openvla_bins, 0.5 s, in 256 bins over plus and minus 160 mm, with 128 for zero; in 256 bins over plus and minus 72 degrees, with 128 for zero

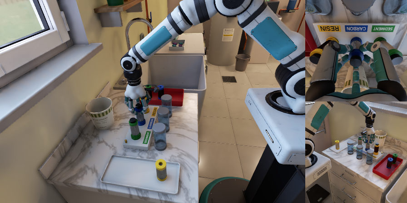R -69 37 857, 8 80 59, -91 31 -29, 37, tips 0 -27 145, 26 -8 145, 16 21 147, -16 21 146, -24 -8 146. Base. Camera 650, -8 -81 -59

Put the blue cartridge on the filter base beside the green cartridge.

127 116 119 128 128 128 69 128 125 128 131 128 129 130 131 128 126 131 128 124 127 129 128 128 128
